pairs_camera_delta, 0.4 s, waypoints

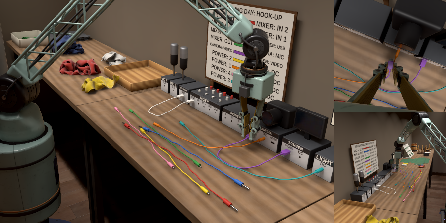R 304 77 1359, 4 88 48, 73 30 -62, 19. Base. Camera 686, 1 -92 -40

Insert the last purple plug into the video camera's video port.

position x=+50 y=+28 z=-17 rotation rx=-0.7 ry=+12.1 rz=+4.4 grip=-9 | base forward=+0 left=+0 turn_left=+0.0
